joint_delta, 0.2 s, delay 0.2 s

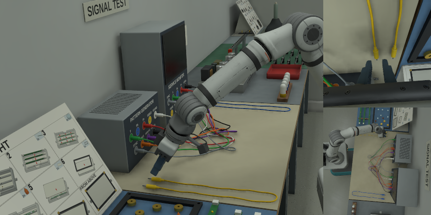R joints -24 26 98 -29 33 54, 663 205 44, 50 -7 -86, 14 99 1, 23. Torso joints 259. Camera 380 1316 631, 21 -92 -33, -98 -20 -7

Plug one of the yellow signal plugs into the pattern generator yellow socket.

R501515515477474526500
